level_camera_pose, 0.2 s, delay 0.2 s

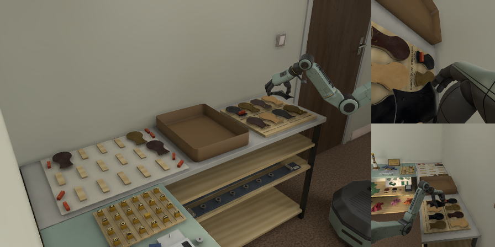R 537 719 1791, 12 89 45, -98 4 17, 84, tips 19 5 148, 31 109 150, 8 107 150, -13 49 78. Base. Camera 879, -1 45 89, 100 2 0
R634680698512589545402504517084t500500500i500500500m500500500r500500500 B500500500

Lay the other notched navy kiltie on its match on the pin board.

R634680698512589545402504517082t500503500i500498500 B488500500
